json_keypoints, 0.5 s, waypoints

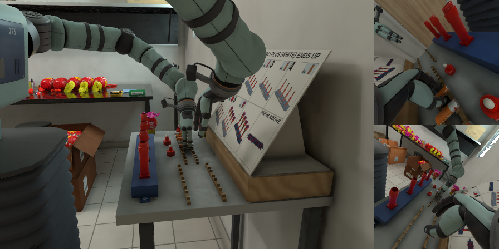R 520 -70 932, -24 1 -97, 4 100 0, 30, tips 13 18 105, 18 60 105, 4 61 105. L 524 187 799, 0 0 -100, 0 100 0, 11, tips 13 -27 105, 17 -50 106, 3 -50 106. Base. Camera 405 -629 1107, 14 95 -28, 99 -15 0
{"right": {"points": [548.0, -71.3, 1048.7, 518.5, -95.5, 932.2, 520.8, -45.1, 932.1], "thumb": [13.0, 17.6, 104.5], "index": [18.1, 60.5, 105.3], "middle": [3.9, 60.8, 105.4]}, "left": {"points": [524.0, 187.4, 918.7, 523.9, 202.6, 798.7, 523.9, 171.7, 798.7], "thumb": [12.6, -26.8, 104.6], "index": [17.4, -50.2, 105.6], "middle": [3.4, -50.3, 105.6]}, "base": [0.0, 0.0, 0.000]}

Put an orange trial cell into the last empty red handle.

{"right": {"points": [547.9, -71.4, 1048.8, 518.5, -95.5, 932.3, 520.7, -45.2, 932.1], "thumb": [13.1, 17.0, 104.6], "index": [18.1, 60.0, 105.4], "middle": [3.9, 60.4, 105.4]}, "left": {"points": [492.5, 202.8, 952.0, 518.2, 201.0, 834.4, 517.7, 181.1, 836.3], "thumb": [13.4, -31.1, 103.8], "index": [17.1, -47.9, 105.0], "middle": [3.4, -48.7, 104.9]}, "base": [0.0, -0.1, 0.000]}
